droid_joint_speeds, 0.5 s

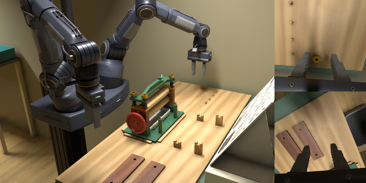R joints -11 14 -34 94 -12 68 -85, 417 -384 217, 0 1 -100, -92 39 0, 41. L joints -27 51 -77 90 37 64 40, 472 375 121, -1 -1 -100, -100 0 1, 42. Torso joints 553. Base. Camera 995 -989 691, -50 76 -42, 84 54 -5

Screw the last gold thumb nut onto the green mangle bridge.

[0.00, 0.00, 0.00, 0.00, 0.00, 0.00, 0.00, 0.63, 0.47, 0.17, 0.24, -0.14, 0.17, -0.19, -0.24, 0.59, -0.001, 0.000, 0.000, 0.000]
